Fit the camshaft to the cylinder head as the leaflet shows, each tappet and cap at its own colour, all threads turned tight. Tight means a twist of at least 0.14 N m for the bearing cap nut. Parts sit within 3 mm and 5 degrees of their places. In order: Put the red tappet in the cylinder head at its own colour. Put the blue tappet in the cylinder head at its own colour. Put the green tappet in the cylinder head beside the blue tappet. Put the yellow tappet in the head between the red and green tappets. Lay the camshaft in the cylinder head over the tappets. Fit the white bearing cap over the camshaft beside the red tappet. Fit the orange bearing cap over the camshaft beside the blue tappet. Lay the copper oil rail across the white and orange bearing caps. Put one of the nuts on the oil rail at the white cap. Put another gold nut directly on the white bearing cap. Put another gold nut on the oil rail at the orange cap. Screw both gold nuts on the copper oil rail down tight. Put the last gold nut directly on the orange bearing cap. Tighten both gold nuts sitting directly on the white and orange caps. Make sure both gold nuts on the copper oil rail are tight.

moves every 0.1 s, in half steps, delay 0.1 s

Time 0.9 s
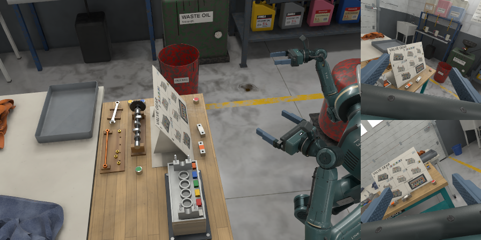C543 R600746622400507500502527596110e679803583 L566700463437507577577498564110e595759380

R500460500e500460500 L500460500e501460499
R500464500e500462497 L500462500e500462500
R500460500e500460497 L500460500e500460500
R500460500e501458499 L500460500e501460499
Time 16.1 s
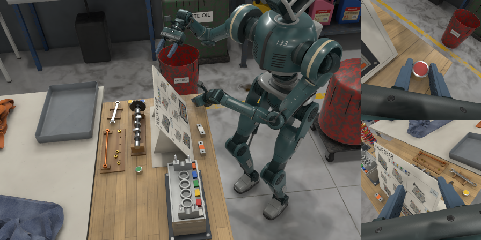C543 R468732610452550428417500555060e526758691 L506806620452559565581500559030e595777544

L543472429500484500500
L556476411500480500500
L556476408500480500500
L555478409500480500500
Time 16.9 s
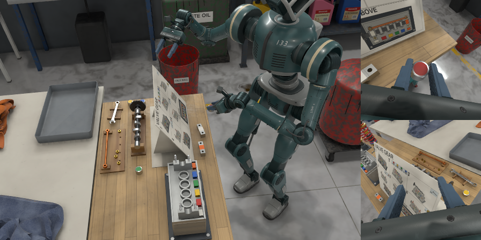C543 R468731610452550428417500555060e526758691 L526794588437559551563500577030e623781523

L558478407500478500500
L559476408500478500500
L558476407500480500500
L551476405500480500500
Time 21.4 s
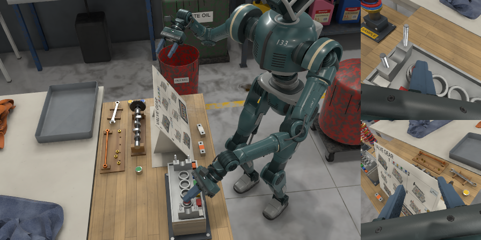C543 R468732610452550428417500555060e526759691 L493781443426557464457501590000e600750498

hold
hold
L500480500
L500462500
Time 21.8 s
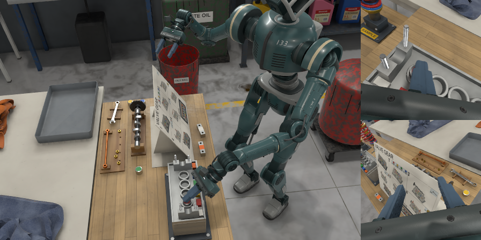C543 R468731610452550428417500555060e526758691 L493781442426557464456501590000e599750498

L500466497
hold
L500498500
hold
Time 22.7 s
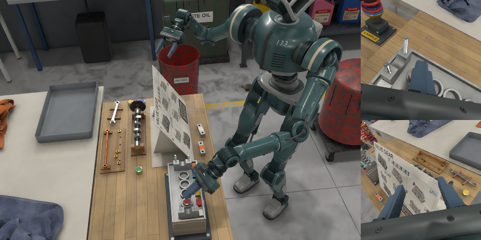C543 R467731612453551428416500554060e526758692 L493775442427557464456501590000e600749496

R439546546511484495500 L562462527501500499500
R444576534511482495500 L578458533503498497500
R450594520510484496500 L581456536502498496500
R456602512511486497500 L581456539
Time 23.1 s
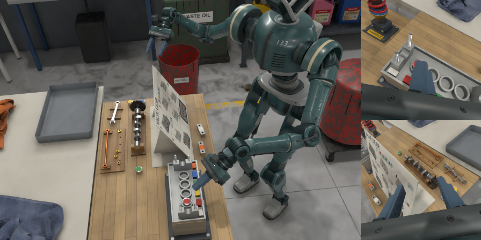C543 R455739622464558427410500544060e524755693 L504767447427558464456500590000e613753493

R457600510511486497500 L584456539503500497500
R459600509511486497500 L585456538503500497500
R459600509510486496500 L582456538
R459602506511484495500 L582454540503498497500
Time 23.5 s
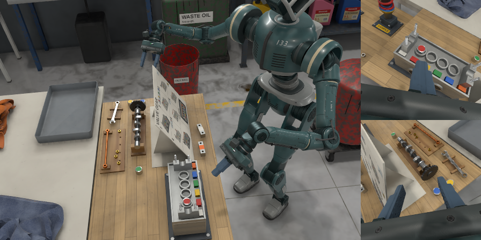C543 R445761624474564428406499534060e523756692 L522758456429560464455500589000e629754489

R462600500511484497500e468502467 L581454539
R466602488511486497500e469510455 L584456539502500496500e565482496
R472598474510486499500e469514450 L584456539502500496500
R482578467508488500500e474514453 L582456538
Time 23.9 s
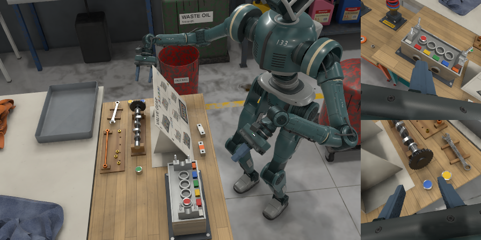C543 R436786624486571431402501521060e514757682 L543747465430562464454501589000e648749487

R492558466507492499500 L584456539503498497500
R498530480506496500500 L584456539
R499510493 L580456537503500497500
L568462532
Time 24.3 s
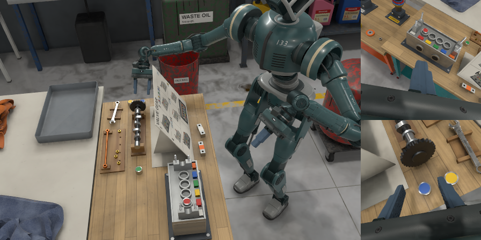C543 R434796618490574434401500515060e512758676 L558739472432563464453500588000e660743487

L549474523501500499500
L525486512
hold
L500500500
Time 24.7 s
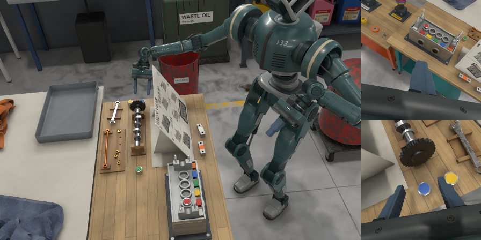C543 R434796618490574434401500515060e512758676 L569733477432564464453500588000e670737489

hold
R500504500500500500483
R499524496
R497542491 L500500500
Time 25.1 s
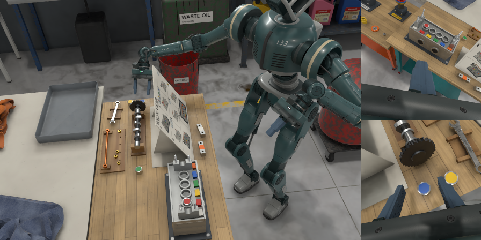C543 R434798618490575434401500515051e512759676 L569733477432564464453500588000e670737489

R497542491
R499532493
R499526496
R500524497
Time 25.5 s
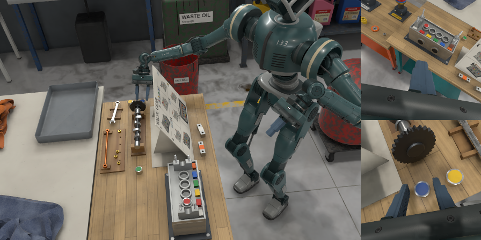C543 R434806617490574434401500515043e512761673 L569733477432564464453500588000e670737489

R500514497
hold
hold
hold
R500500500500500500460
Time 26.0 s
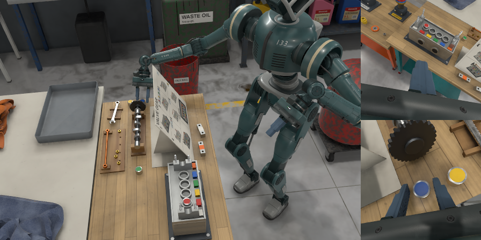C543 R434807616490574434401500516043e512761672 L569733477432564464453500588000e670737489

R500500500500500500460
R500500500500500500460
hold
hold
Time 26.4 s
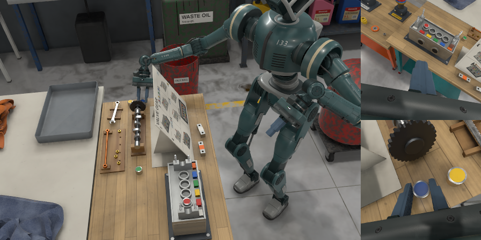C543 R434807616490575434401500516029e512761672 L569733477432564464453500588000e670737489

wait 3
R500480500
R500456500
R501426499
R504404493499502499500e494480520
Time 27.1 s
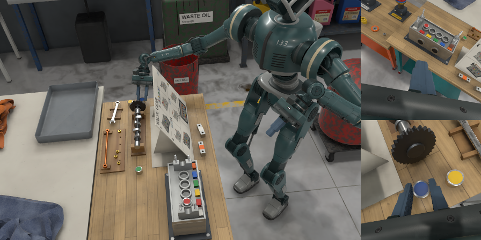C543 R433803616489575434401500516029e512760674 L569733477432564464453500588000e670737489

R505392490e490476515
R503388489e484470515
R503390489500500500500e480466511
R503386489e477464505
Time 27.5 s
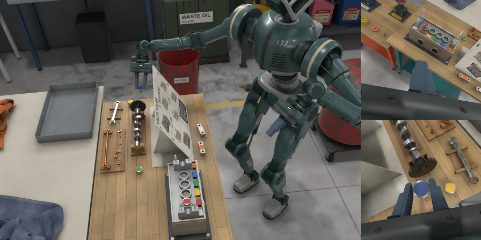C543 R434781614489574434401500517029e509754678 L569733477432564464453500588000e670737489

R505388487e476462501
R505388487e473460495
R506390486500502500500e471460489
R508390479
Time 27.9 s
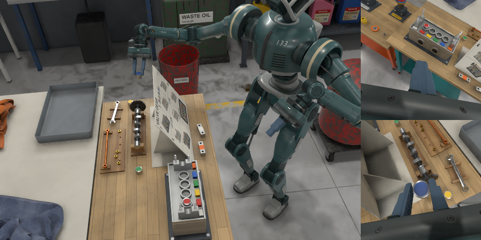C543 R435757612489574434401500517029e504746678 L569733477432564464453500588000e670737489

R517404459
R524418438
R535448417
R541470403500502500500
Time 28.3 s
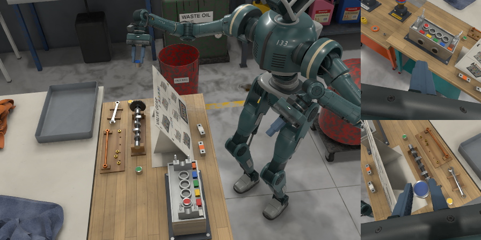C543 R440734601488574434402500518029e496738670 L569733477432564464453500588000e670737489

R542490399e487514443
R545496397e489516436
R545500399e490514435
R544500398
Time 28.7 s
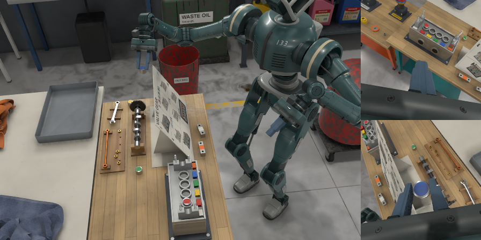C543 R448732582487575435402500519029e493740660 L569733477432564464453500588000e670737489

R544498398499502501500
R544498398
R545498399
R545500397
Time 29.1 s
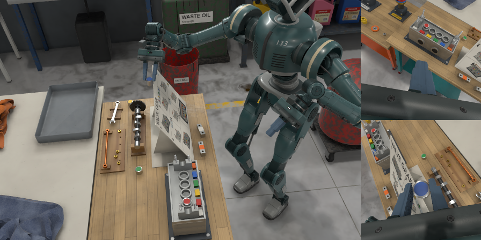C543 R457732559486574434402500520029e491741645 L569733477432564464453500588000e670737489

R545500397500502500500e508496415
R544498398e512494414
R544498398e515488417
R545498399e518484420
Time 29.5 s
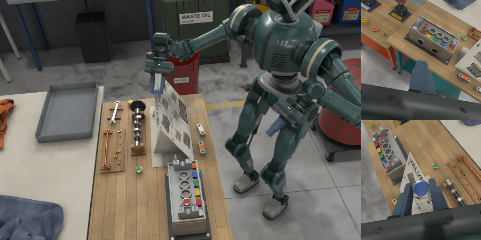C543 R466732537486574435402500521029e493739627 L569733477432564464453500588000e670737489

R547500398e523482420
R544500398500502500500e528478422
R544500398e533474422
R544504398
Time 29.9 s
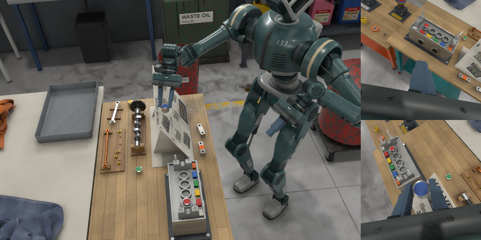C543 R475732514486575435402500522029e497735609 L569733477432564464453500588000e670737489

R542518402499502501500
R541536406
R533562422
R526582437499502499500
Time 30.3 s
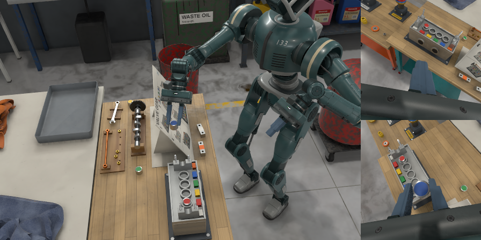C543 R484736493485575435403500523029e506730593 L569733477432564464453500588000e670737489

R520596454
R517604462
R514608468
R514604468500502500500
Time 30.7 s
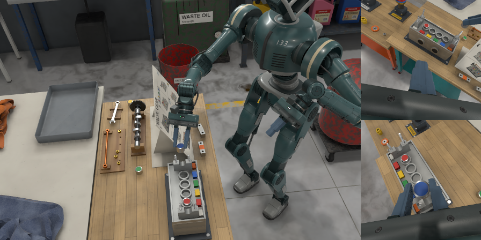C543 R489756481484574435403500523029e514734587 L569733477432564464453500588000e670737489

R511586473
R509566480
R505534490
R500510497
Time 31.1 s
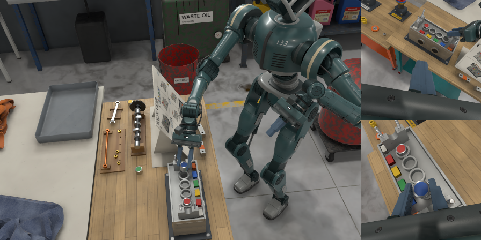C543 R491774475484574435403500524029e521737583 L569733477432564464453500588000e670737489

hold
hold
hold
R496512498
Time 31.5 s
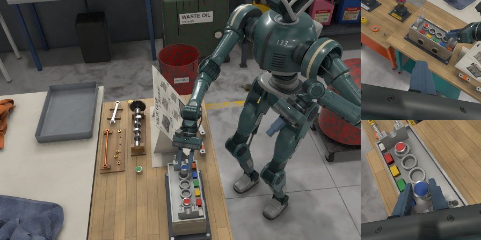C543 R491776475484574435403500524029e521737582 L569733477432564464453500588000e670737489

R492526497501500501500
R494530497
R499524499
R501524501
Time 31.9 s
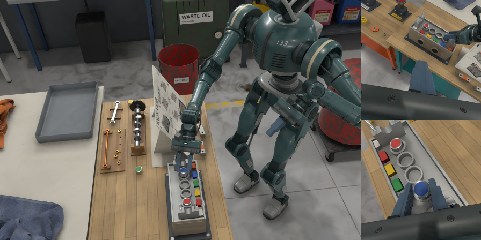C543 R490781474484575436403499524029e523736581 L569733477432564464453500588000e670737489

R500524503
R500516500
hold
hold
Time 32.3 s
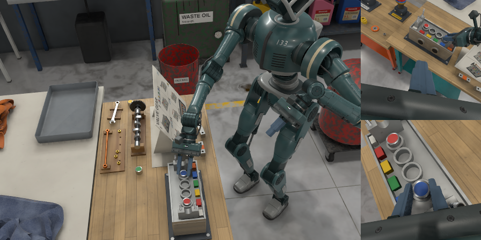C543 R490784474483575435403499524029e524737580 L569733477432564464453500588000e670737489

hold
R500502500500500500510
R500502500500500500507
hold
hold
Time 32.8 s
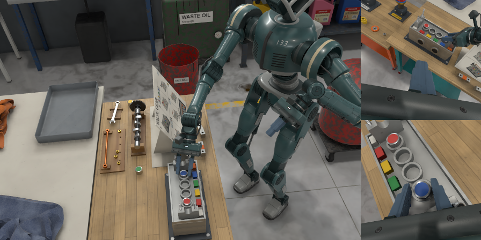C543 R490784474483574435403499524036e524737580 L569733477432564464453500588000e670737489

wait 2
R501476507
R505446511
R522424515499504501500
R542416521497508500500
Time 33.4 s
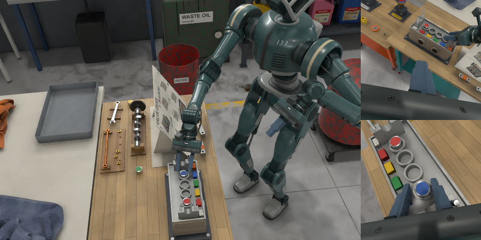C543 R491779476483575436403499524036e521738583 L569733477432564464453500588000e670737489

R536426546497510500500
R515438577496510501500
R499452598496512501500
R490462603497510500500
